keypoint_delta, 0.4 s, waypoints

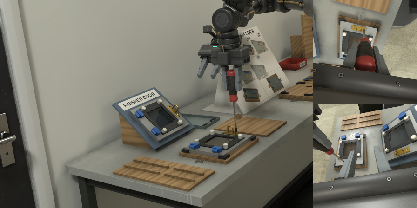R 128 367 1625, -45 54 -71, -85 0 53, 38. L 194 385 1499, 1 100 -2, 77 -2 -64, 30. Base. Camera 560, -3 27 96, 99 11 0

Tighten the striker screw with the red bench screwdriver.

R500498499501502501501502501 L498496498486501537522499471
